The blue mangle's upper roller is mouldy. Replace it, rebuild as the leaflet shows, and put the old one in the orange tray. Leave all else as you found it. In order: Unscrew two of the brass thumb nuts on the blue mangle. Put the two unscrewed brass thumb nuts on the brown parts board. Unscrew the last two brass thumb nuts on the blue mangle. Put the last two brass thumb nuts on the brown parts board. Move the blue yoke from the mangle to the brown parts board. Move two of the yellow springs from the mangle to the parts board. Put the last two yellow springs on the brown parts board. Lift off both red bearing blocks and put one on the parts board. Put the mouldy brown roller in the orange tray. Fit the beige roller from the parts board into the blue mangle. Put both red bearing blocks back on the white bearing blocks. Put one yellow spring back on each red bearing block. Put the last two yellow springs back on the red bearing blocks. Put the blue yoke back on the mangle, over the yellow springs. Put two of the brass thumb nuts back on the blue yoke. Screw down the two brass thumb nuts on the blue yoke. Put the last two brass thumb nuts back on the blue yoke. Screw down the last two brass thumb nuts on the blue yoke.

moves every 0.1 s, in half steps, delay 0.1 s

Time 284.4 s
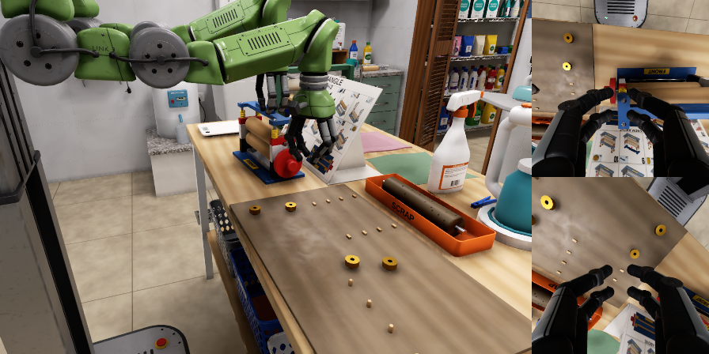C524 R527572439499600501418499558019t519482646i518517646m482518646r482482647e455515413 L506555488500600500463500593019t518518646i518482647m482482647r482518647e431512492

R526536406499534498500 L513534430
R528538405497534499500 L513546434500502500500
R526538406497532499500 L512552438
R526538406497532499500 L512556443497502499500
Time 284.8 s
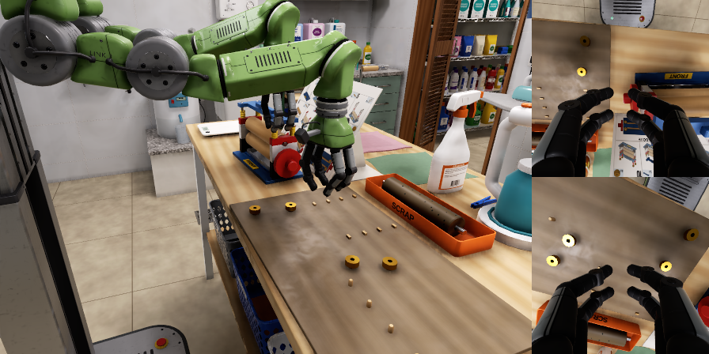C524 R533581418499600500436499577019t519482646i518517647m482518646r482482647e457518407 L510564473499600501463499593019t518518646i518482647m482482647r482518647e435516485

R524538407499534498500 L510556445
R526534410499532498500 L509556446
R524532417497530499500 L510556444
R518524436497522499500 L510556444499502498500
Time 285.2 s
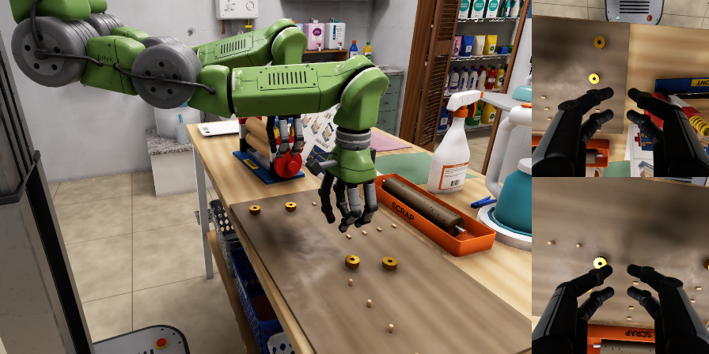C524 R540589398499600501456499590019t519482646i518518647m482518646r482482647e462520401 L513576461499600500464499593019t518518646i518482647m482482647r482518647e438521480

R510516456499514498500 L510556445
R503506480499508498500 L508550451
L506542458
L505532471
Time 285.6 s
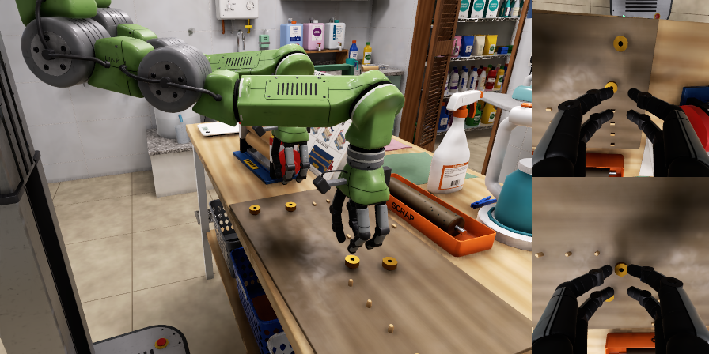C524 R542593389499600501465499594019t519482646i518518647m482518646r482482647e466520397 L515588449499600501465499594019t518518646i518482647m482482647r482518647e442521474

L502520480
L499510492
hold
hold
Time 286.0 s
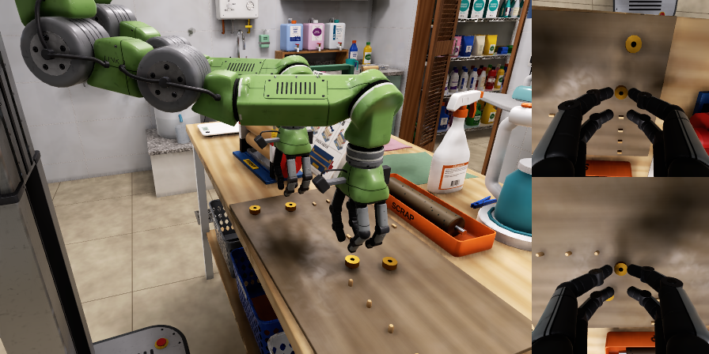C524 R542593390500600500465500594019t519482646i518518647m482518646r482482647e466520397 L516592445499600500465500594019t518518646i518482647m482482647r482518647e444520471

hold
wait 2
R497496503 L499496503
hold
R497498503 L497498503
